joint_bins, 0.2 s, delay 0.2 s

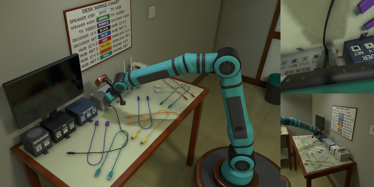R joints 20 13 100 -18 38 33, 809 -315 54, 39 -34 -86, 66 75 0, 10. Base. Camera 723 928 915, -8 -84 -54, -100 9 0

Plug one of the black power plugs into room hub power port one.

128 128 129 128 128 128 0 128 128 128
